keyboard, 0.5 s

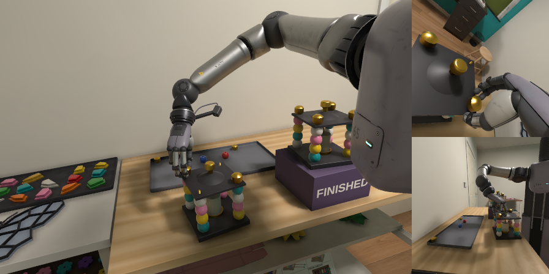R -75 286 533, 1 100 0, -25 0 -97, 34, tips 12 16 104, 20 63 105, 5 63 105, -8 34 54. Base. Camera 1239, -3 36 93, 100 9 0

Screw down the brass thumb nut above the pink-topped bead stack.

> f1 q52 x1
